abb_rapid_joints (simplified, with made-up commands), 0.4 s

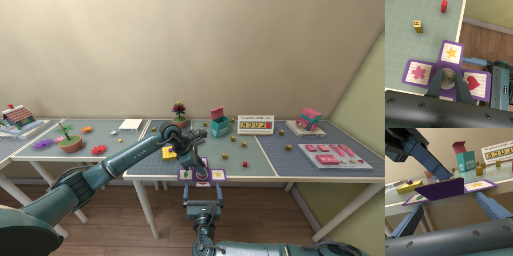R joints 46 7 -108 85 -49 -80 -69, 462 86 694, 96 27 1, 27 -96 0, 110. L joints 43 34 -44 98 -110 78 -31, 498 95 750, 15 -52 -84, -96 -27 -1, 25. Torso joints 256. Base. Camera 114 25 1203, 80 23 -56, 28 -96 0
T_ROB_R: MoveAbsJ [46.4,6.7,-108.1,85.5,-49.1,-79.7,-68.9], v10, fine, tool0;
T_ROB_R: g_MoveTo 110.0;
T_ROB_L: MoveAbsJ [43.5,33.7,-44.3,97.9,-110.1,78.5,-30.7], v10, fine, tool0;
T_ROB_L: g_MoveTo 24.7;
Set_torso [255.8];
Set_base [0.0,0.0,0.0];

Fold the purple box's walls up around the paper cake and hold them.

T_ROB_R: MoveAbsJ [48.2,7.6,-106.9,89.0,-46.7,-79.8,-71.6], v50, fine, tool0;
T_ROB_L: MoveAbsJ [43.3,33.6,-44.7,97.6,-110.5,78.4,-30.8], v10, fine, tool0;
T_ROB_L: g_MoveTo 19.0;
Set_base [0.0,0.1,0.0];
